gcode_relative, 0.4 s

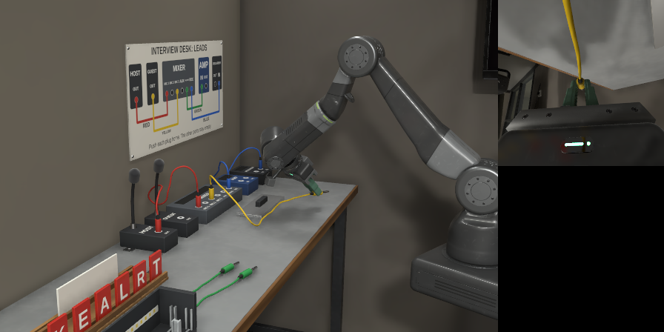R 580 9 859, -15 -67 -73, 97 -23 1, 13. Base. Camera -569 1371 1342, 71 -67 -22, -68 -73 0

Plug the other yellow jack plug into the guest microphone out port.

G91 G1 X8.8 Y41.6 Z87.0 A12.2 B-5.7 C-3.6 S0.3
